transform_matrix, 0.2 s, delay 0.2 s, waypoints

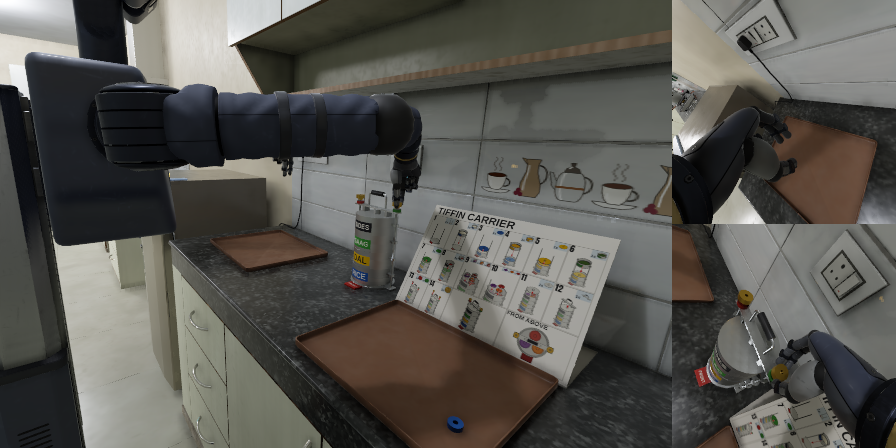R 704 -109 271, 0 0 -100, 80 60 0, 21, tips 15 28 124, 24 65 125, 6 64 125, -10 43 56, -22 42 51. L 605 342 317, 0 0 -100, -65 -76 0, 31, tips 14 -23 124, 24 -70 125, 6 -70 125, -10 -40 66, -22 -39 60. Base. Camera -26 -743 426, 61 76 -23, 78 -62 4
right matrix: -0.600 0.800 -0.003 0.704 0.800 0.600 -0.001 -0.109 0.001 -0.003 -1.000 0.271; gripper: 0.021; thumb: 0.015 0.028 0.124; index: 0.024 0.065 0.125; middle: 0.006 0.064 0.125; ring: -0.010 0.043 0.056; little: -0.022 0.042 0.051
left matrix: 0.758 -0.653 0.003 0.605 -0.653 -0.758 0.001 0.342 0.002 -0.003 -1.000 0.317; gripper: 0.031; thumb: 0.014 -0.023 0.124; index: 0.024 -0.070 0.125; middle: 0.006 -0.070 0.125; ring: -0.010 -0.040 0.066; little: -0.022 -0.039 0.060
base: 0.000 0.000 0.000

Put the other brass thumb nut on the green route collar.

right matrix: -0.655 0.756 -0.004 0.704 0.756 0.655 -0.002 -0.110 0.001 -0.005 -1.000 0.270; gripper: 0.027; thumb: 0.015 0.026 0.124; index: 0.023 0.068 0.125; middle: 0.006 0.067 0.125; ring: -0.010 0.042 0.057; little: -0.021 0.042 0.051
left matrix: 0.758 -0.653 0.003 0.660 -0.653 -0.758 0.003 0.268 0.001 -0.004 -1.000 0.312; thumb: 0.015 -0.023 0.124; middle: 0.005 -0.070 0.125; little: -0.021 -0.039 0.060
